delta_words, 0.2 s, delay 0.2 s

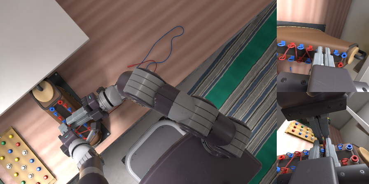R -228 1211 35, -84 17 -51, -47 -70 53, 16. L -255 1211 15, -52 71 48, -47 -71 53, 6. Base. Camera 2266, 0 99 12, 100 0 0

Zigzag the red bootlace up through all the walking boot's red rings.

R right 0 close 16 L right 0 close 6 B500500500
